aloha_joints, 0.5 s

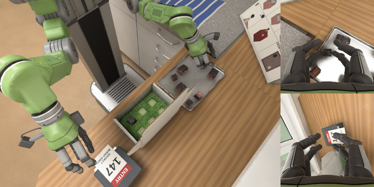R joints 28 -24 83 78 144 125 -53, 520 -394 188, 59 -16 -79, -76 21 -61, 32, tips 18 -24 146, 18 24 147, -18 24 147, -18 -24 147. L joints -10 -35 69 81 124 100 -84, 534 221 39, 55 33 -77, 51 -86 0, 32, tips 18 24 147, 18 -24 147, -18 -23 146, -18 24 147. Torso joints 719. Base. Camera 653 -288 652, -33 26 -91, 69 72 -4
[-0.183, -0.619, 1.211, 1.407, 2.167, 1.741, -1.463, 0.25, 0.018, 0.024, 0.147, 0.018, -0.024, 0.147, -0.018, -0.023, 0.146, -0.018, 0.024, 0.147, 0.494, -0.412, 1.456, 1.355, 2.522, 2.177, -0.919, 0.25, 0.018, -0.024, 0.146, 0.018, 0.024, 0.147, -0.018, 0.024, 0.147, -0.018, -0.024, 0.147, 0.719, 0.000, 0.000, 0.000]

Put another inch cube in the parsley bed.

[-0.184, -0.619, 1.209, 1.408, 2.169, 1.738, -1.461, 0.17, 0.018, 0.019, 0.147, 0.018, -0.019, 0.147, -0.018, -0.019, 0.146, -0.018, 0.019, 0.147, 0.494, -0.412, 1.456, 1.355, 2.522, 2.177, -0.918, 0.25, 0.018, -0.024, 0.147, 0.018, 0.024, 0.147, -0.018, 0.024, 0.147, -0.018, -0.024, 0.147, 0.719, 0.000, 0.000, 0.000]
